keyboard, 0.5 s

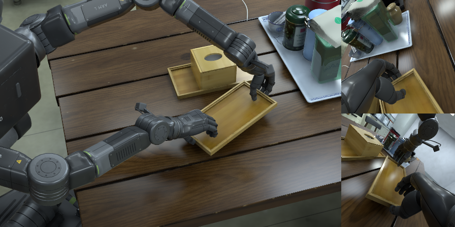R 24 1260 1081, 28 94 19, 78 -34 53, 37, tips 14 18 125, 21 69 125, 4 69 125, -12 70 122, -27 72 109. L 214 1261 1235, -8 98 -16, -75 -17 -64, 32, tips 15 -24 124, 21 -71 126, 4 -71 126, -13 -71 122, -27 -72 109. Camera 2077, -4 73 68, 100 5 0

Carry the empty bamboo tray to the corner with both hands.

R> d1 r2 x17 thumb 1 6 -1 L> d1 r3 x15 index -1 2 -1 middle 0 1 0
